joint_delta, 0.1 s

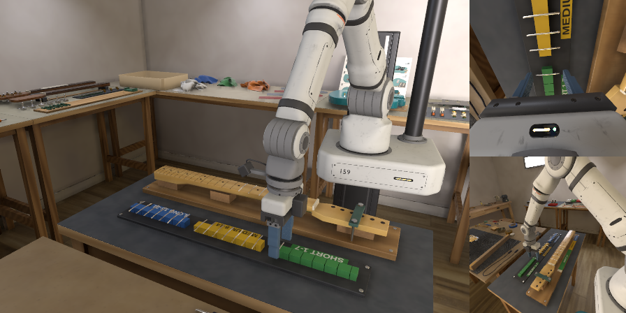R joints 16 39 107 0 33 -98, 560 -142 38, 0 0 -100, -99 14 0, 62. Torso joints 542. Base. Camera 1168 -18 456, -88 -32 -35, -35 94 0

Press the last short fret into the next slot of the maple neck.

R501510501503486497500
